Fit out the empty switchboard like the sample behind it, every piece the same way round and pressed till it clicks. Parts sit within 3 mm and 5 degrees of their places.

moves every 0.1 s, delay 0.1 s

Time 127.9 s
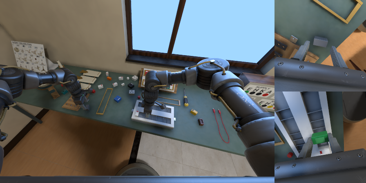C548 R519657340500600500477500403043e573563330 L399665363500600500517500401060e383560315 E500548

R502514501499500498500 L500511500
R501518501 L501516500
R500515501500500499500 L500516500
R500513500 L500513499
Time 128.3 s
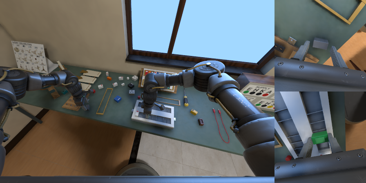C548 R519662341502600499477499403043e571566330 L399670363500600500517500401060e384562315 E500548

R501513499 L500507500500499500479
R501516499 L501503500
R500519500 L501503501500500500500
R500514501
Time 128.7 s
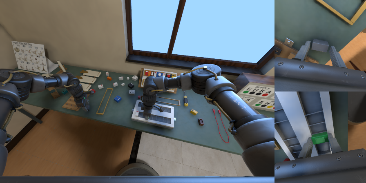C548 R519667341502600500477500403043e570570330 L399673363500600500518500402044e385565316 E500548

R500515500
hold
hold
hold
